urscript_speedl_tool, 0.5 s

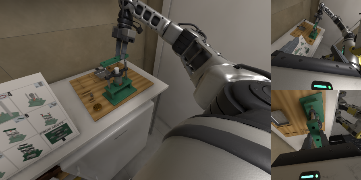R -78 212 481, -23 94 -24, 71 0 -70, 28. L -371 -93 9, 45 49 75, 86 0 -51, 110. Base. Head -42 43. Camera 465, 0 68 73, 100 0 0

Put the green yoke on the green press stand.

speedl(in_tool([0.007, 0.001, 0.021, 0.01, 0.00, 0.00]), a=5) # right
rq_move(214) # right
speedl(in_tool([0.000, 0.000, 0.000, 0.00, 0.00, 0.00]), a=5) # left
rq_move(0) # left
set_base([0.000, 0.000, 0.000])
set_head([0.00, 0.00])
